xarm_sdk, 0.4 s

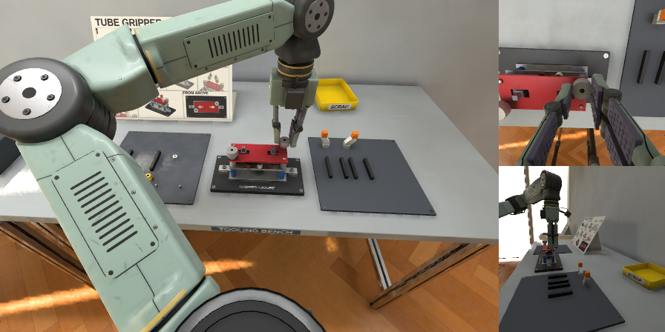R 653 -77 974, 0 0 -100, -1 -100 0, 24. Base. Camera 236 1 1319, 68 1 -73, 1 -100 0
arm.set_servo_cartesian([652.9, -77.4, 974.4, 179.9, 0.0, -0.6])
arm.set_gripper_position(167)
base.move(0.0, 0.0, 0.0)

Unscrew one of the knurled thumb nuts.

arm.set_servo_cartesian([652.9, -77.4, 974.5, 179.9, 0.0, 52.9])
arm.set_gripper_position(101)
base.move(0.0, 0.1, 0.0)
